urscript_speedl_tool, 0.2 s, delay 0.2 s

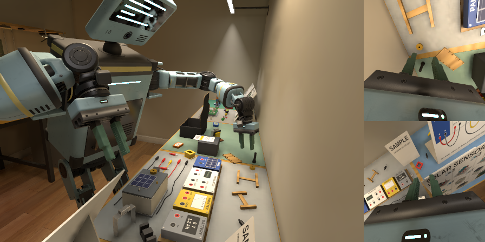R -128 193 399, 44 83 -35, -60 -1 -80, 27. L 337 393 929, 16 98 -11, -68 19 71, 40. Base. Camera 505, 1 29 96, 100 -5 0

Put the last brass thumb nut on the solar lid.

speedl(in_tool([0.000, 0.000, 0.000, 0.00, 0.00, 0.00]), a=5) # right
rq_move(193) # right
speedl(in_tool([-0.013, -0.026, 0.030, -0.14, 0.10, 0.67]), a=5) # left
rq_move(162) # left
set_base([0.000, 0.000, 0.00])
